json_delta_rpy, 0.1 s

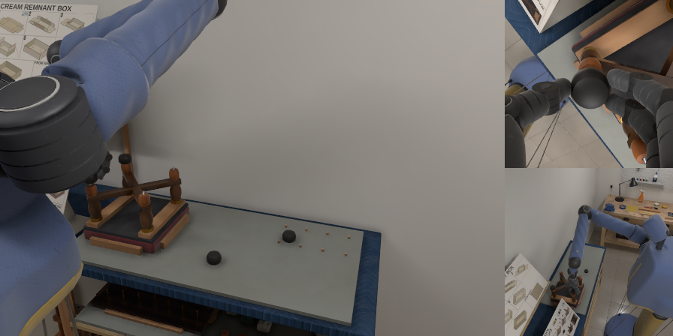R 600 160 248, 0 0 -100, 82 -58 0, 37, tips 0 -30 176, 15 29 178, -15 30 177. Base. Camera -352 -666 801, 87 27 -41, 30 -95 1

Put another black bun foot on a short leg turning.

{"arm": {"position": {"x": 1.1, "y": 1.7, "z": -0.9}, "grip": 0.14}}
